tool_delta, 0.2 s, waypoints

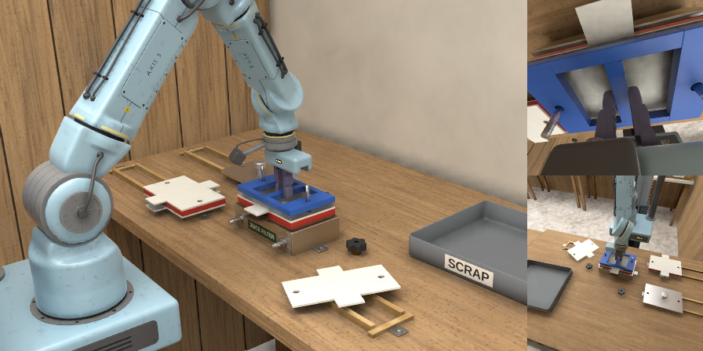R 10 540 1378, 1 100 0, 58 0 -82, 15. Base. Camera 634, -2 35 94, 100 5 0

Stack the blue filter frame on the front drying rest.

R500500460500500500485
